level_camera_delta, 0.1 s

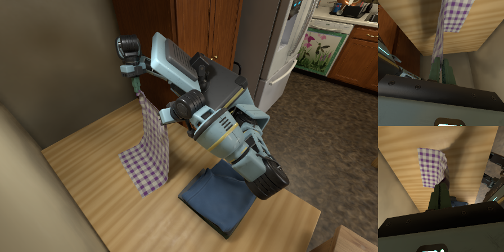R -263 498 786, 2 96 -27, 58 21 79, 2. L -102 496 546, -48 75 46, -82 -21 -53, 7. Base. Camera 1644, -1 69 72, 100 2 0

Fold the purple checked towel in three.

R513524508506498494501 L513524508503500492497 B500500500
